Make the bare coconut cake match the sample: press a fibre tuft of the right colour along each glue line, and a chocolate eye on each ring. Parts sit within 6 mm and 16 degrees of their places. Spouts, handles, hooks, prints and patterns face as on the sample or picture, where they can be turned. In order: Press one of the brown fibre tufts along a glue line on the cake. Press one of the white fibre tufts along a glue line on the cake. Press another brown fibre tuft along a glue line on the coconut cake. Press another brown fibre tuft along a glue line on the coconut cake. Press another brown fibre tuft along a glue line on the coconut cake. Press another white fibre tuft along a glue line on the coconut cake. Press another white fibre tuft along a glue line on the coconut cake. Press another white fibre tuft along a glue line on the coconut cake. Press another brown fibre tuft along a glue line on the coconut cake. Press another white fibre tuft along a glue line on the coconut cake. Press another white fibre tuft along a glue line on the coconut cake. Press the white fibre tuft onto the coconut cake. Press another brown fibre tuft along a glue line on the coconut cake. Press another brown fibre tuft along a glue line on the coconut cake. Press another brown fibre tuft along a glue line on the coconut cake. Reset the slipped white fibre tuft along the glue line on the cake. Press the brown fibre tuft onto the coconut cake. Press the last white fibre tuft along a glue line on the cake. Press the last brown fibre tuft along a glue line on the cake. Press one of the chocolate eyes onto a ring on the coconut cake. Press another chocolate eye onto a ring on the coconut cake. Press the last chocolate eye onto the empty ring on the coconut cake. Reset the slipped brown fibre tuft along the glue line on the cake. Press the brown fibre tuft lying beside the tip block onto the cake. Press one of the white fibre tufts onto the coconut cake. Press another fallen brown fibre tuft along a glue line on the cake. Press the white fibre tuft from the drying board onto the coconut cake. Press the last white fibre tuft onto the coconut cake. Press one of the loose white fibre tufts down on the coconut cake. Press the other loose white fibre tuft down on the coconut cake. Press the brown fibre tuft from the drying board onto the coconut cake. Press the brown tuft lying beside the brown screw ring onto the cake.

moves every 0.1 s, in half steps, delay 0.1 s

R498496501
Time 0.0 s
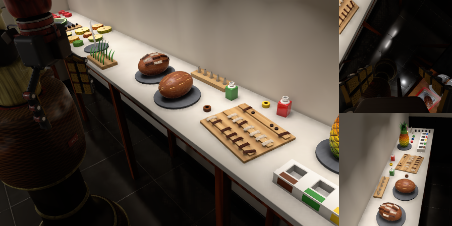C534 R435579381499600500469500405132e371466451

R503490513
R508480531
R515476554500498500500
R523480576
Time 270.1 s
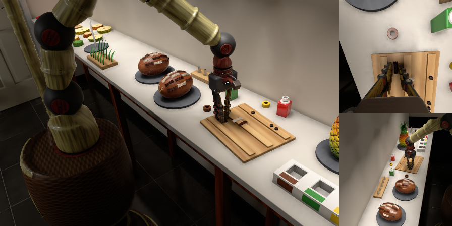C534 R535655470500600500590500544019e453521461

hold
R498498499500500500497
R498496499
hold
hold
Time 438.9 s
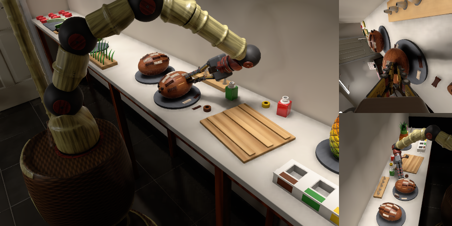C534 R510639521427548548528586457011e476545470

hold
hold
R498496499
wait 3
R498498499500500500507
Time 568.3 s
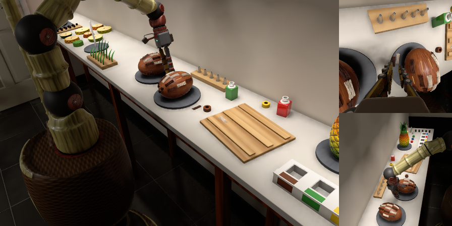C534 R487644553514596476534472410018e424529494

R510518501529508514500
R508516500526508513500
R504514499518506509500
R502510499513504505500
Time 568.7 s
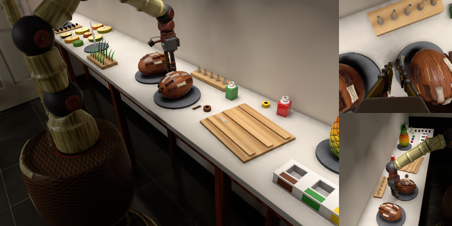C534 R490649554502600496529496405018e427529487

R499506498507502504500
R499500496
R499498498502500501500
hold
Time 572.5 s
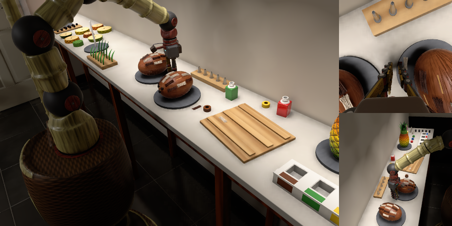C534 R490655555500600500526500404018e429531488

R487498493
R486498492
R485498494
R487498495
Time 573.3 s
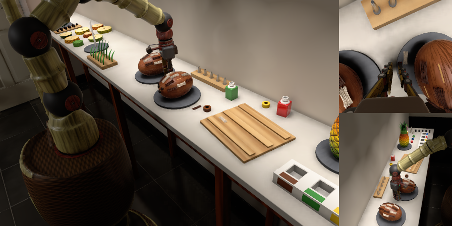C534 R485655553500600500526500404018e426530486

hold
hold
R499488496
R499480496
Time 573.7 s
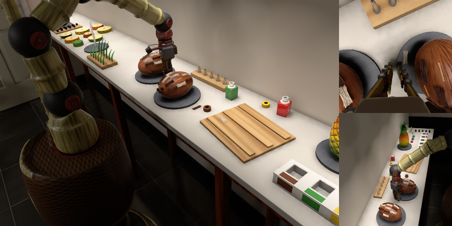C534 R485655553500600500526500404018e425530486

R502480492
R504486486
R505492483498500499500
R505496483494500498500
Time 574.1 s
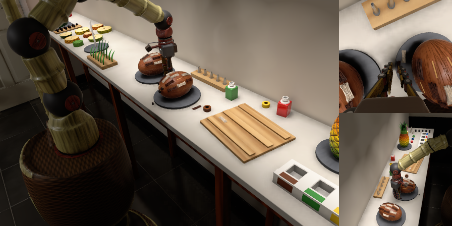C534 R485652552500600500526500404018e425529485

hold
hold
hold
hold
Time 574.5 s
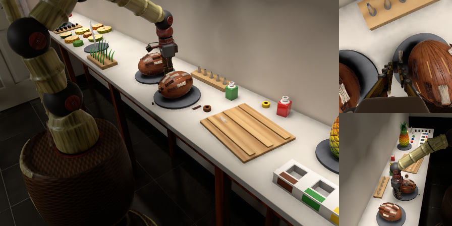C534 R486652550500600497526497404018e425529485

hold
R499502498
R497508497501498498500
R497512495
R499510496
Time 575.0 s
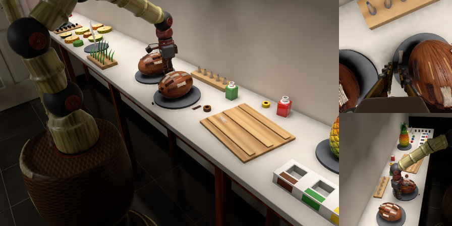C534 R485654550501600497527497404018e425529485

hold
R501500498
R499498498
hold
hold
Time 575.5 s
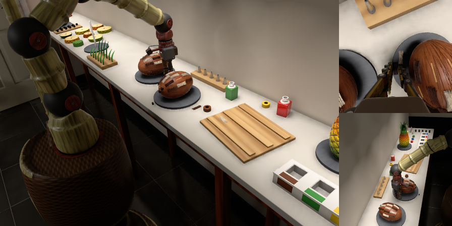C534 R486655550501600497527497404018e425530485

hold
R499498498
R499500498
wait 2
R501498498
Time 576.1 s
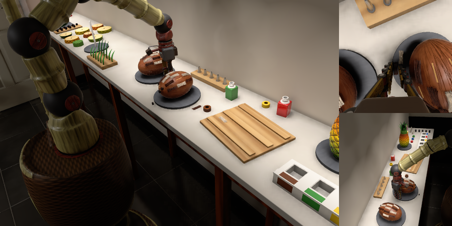C534 R485656550501600497527497404018e425530485

R501500498
R499500498
R499496498
hold
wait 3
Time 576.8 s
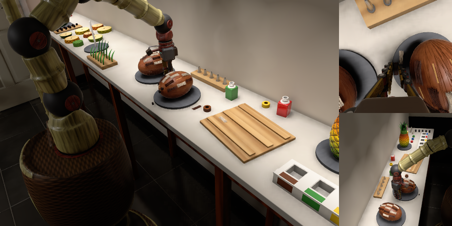C534 R486656550501600497527497404018e426530486

hold
hold
R499496498500500500491
hold
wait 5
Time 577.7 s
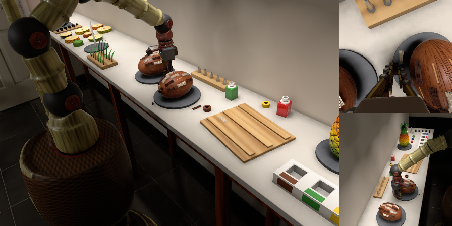C534 R486656550501600497527497404011e426530486

hold
R499488498
R498476499500498500500
R504458499502494501500
R511440497502488501500
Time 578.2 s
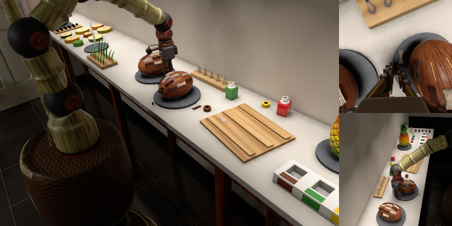C534 R485653550501600497528497404011e425528484

R520424493500482500500
R532414488500476500500
R542412482499472502500
R550414474499468502500
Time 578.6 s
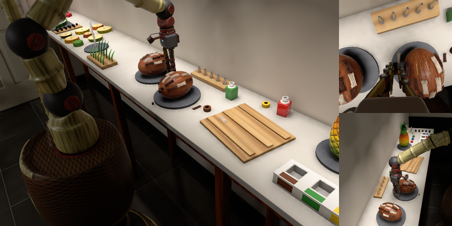C534 R490639549501600498540498408011e423525481

R557422463498466499500
R561428456498464499500
R561440448500464500500
R563454442500464500500
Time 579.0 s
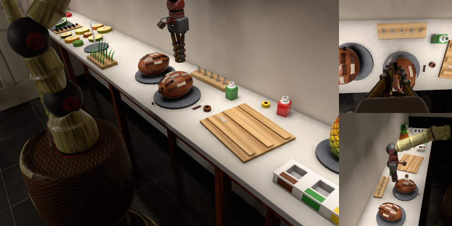C534 R504620541501600498565498424011e426521477

R560470435500464500500
R558480435501464498500
R554492429499464498500
R548500426498464499500
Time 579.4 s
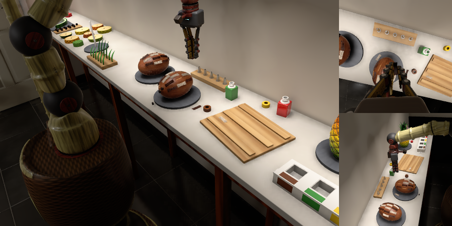C534 R517615527501600500583499444011e430520473

R544508425498464499500
R541514424498464499500
R537520423500464500500
R533526422501464498500
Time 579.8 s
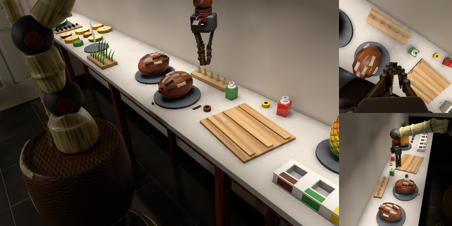C534 R527618511500600499595500469011e434521470

R529530421499464498500
R525534420498464499500
R523538419500464500500
R520544416500464500500
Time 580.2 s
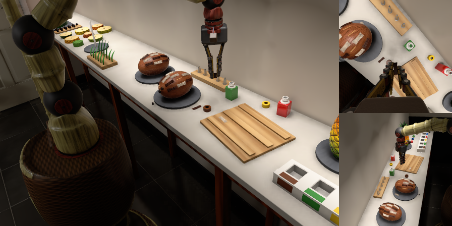C534 R533625494500600500600500496011e438523465

R516546413499464498500
R511548412499466498500
R505548410498468499500
R500550411498468499500
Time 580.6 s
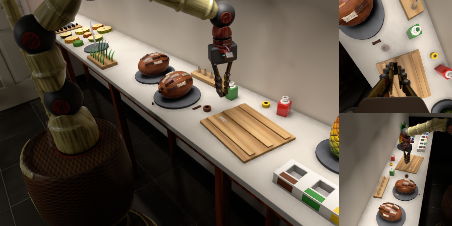C534 R537636475500600501598500522011e442525460

R496548420498472499500
R491544432498478499500
R490534450498484499500
R492526469498490499500
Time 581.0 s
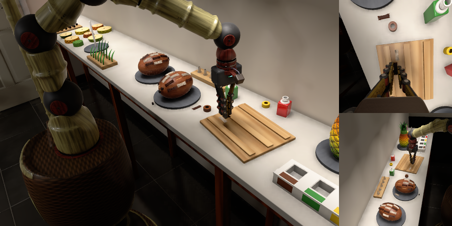C534 R536647458500600501591500540011e444527455

R493516486498494499500
R495506497
hold
R498496501
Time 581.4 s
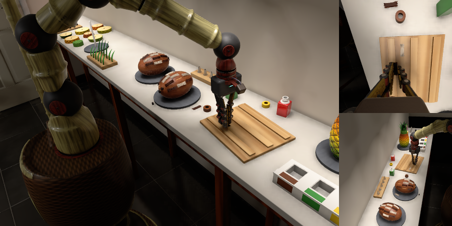C534 R535650455500600500590500544011e444528455

hold
hold
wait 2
R497496503
hold
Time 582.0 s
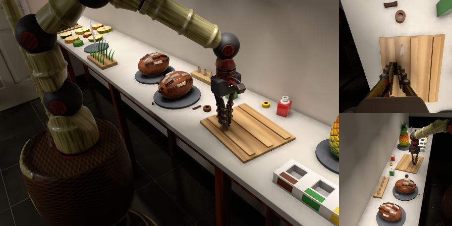C534 R535650456500600500590500544011e444528455

hold
hold
R496506499
R494514498
R494514500
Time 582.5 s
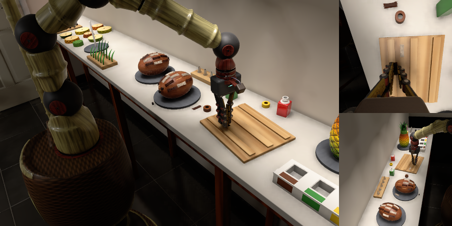C534 R535651456500600500590500544011e445529455

R498510501
Re498518499
R498502499501500498504
hold
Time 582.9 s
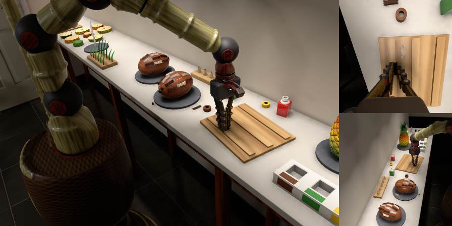C534 R535654456500600500590500544011e445530455

Re504510499
hold
hold
hold
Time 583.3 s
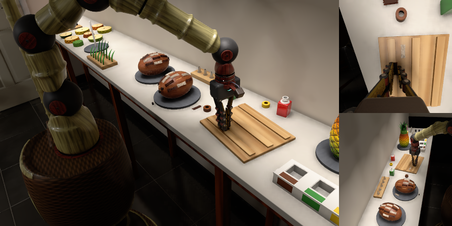C534 R535654456500600500590500544015e444530455

R498494499500500500510
hold
hold
R498496501
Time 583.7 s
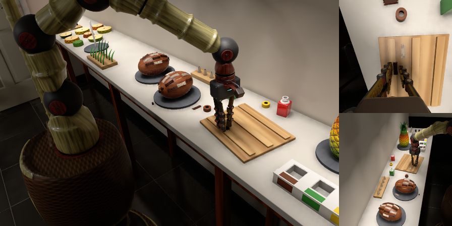C534 R535654456500600500590500544025e444530455

R498496501500500500509
hold
hold
hold
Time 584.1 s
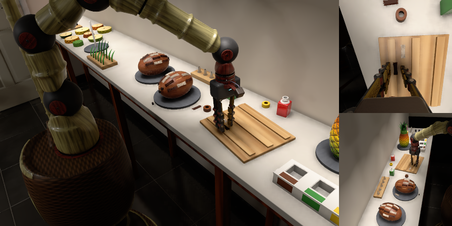C534 R535654456500600500590500544034e444530455

R500496500
R505496503
R513496507
R513498507
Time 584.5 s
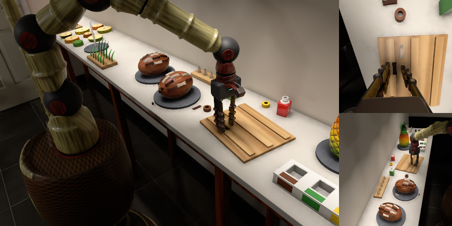C534 R536654457500600500590500544034e446531455

R507498506
R503498503
R503494503
R503496503
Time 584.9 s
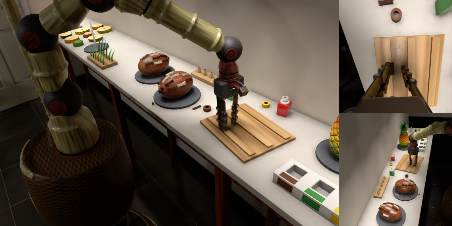C534 R538654458500600500590500544034e447531455

R505496503
R505498503
R505496503
R505496503
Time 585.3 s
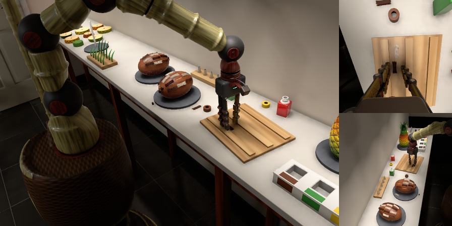C534 R540654458500600500590500544034e448532456

R505496503
R505498505
R505496505
R503496503
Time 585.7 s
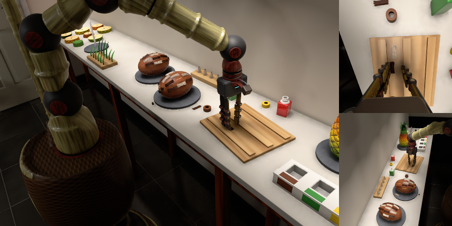C534 R541654459500600500590500544034e450532456

R500494500
R492488498
R489482495500500500492
R483482494
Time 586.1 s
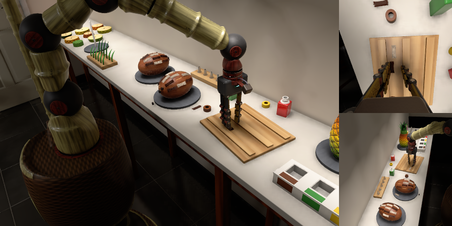C534 R541652459500600500590500544034e449532456

R481488493
R485494494
hold
R498496499
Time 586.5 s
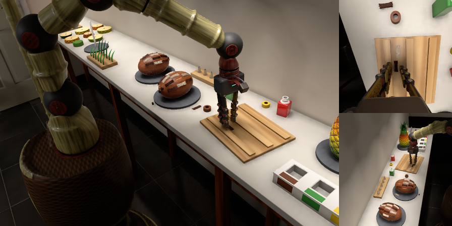C534 R538651458500600500590500544026e446530455

hold
hold
R494498517500502500493
R489500534
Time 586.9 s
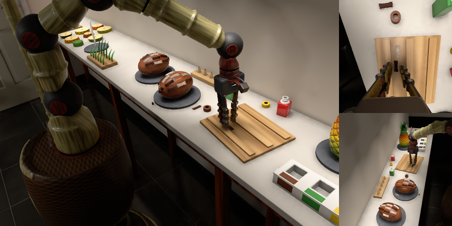C534 R538651458500600500590500544026e446530455

R484500545
R483500547
R486500538
R491500525
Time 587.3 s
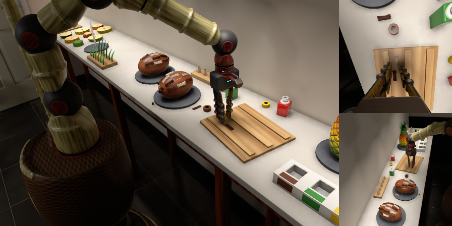C534 R535652467500600500590500543020e445530458

R495498513
hold
hold
hold
hold
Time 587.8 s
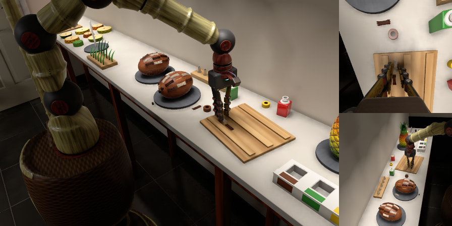C534 R535652470500600500590500543019e444530459

R498504501504502493500
R495510503505502489500
R494510500504500493500
R498510501
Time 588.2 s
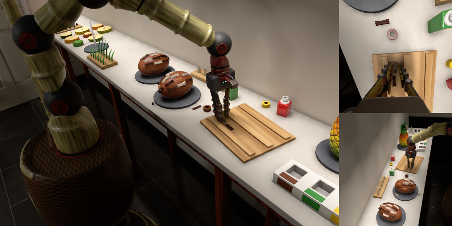C534 R534654470505600503590495542019e442529459

R499510502
R499508502
R498500499
Re498510499
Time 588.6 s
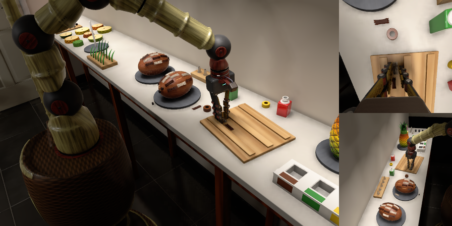C534 R534656471505600503590495542019e443530459

hold
hold
R498498499501500498497
R498496499
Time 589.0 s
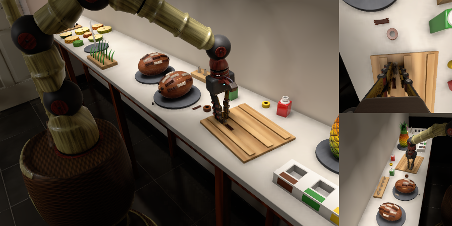C534 R534656471505600503590494542019e442530459

R498496499500500500500
hold
hold
hold
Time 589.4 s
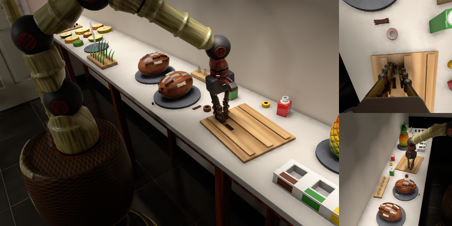C534 R534656471505600503590494542016e442530459

hold
R498496499500500500493
hold
R498498499
hold
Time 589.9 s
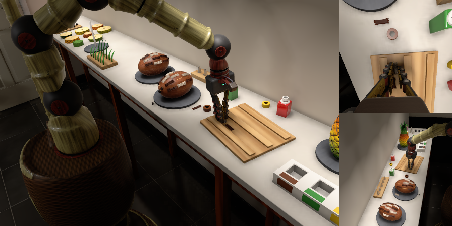C534 R534656471505600503590494542011e442530459

hold
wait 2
R498488499
R496478501
R487460509500506494500
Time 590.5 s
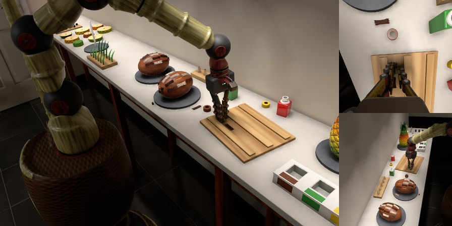C534 R534654471505600503590494542011e441530459

R476448523497512489500
R463438538496518482500
R454438550495524480500
R450440557495526478500
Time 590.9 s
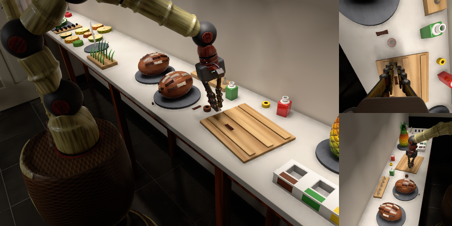C534 R529644477515599499593486533011e430525460

R451444560496528476500
R452452556496528476500
R453456554496528476500
R455460554496528476500
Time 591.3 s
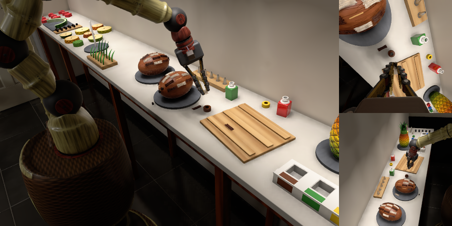C534 R517631491535593489594467512011e408520459

R455464554496530476500
R455468552496530476500
R455472552496528476500
R455474554496528476500
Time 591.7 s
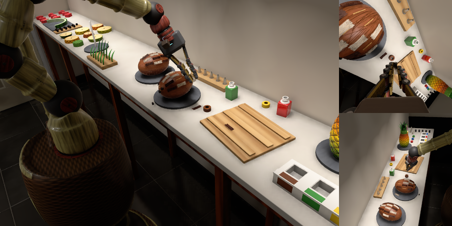C534 R509625502547585477587451497011e402522458

R455476554496530476500
R454480556498530477500
R454486556496528476500
R454490558496528476500
